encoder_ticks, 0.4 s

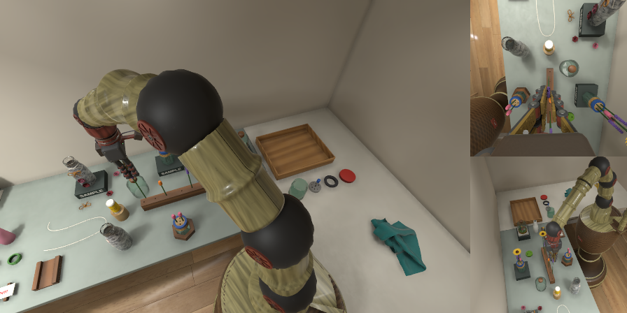R joints -18 17 20 84 0 58 -58, 616 193 290, 1 1 -100, 97 -24 1, 7. Torso joints 254. Camera 40 151 938, 50 -37 -78, -59 -81 1
1844,2238,2280,3009,2053,2703,1385,7,254

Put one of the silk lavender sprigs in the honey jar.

1883,2102,2289,3126,2054,2721,1285,7,253
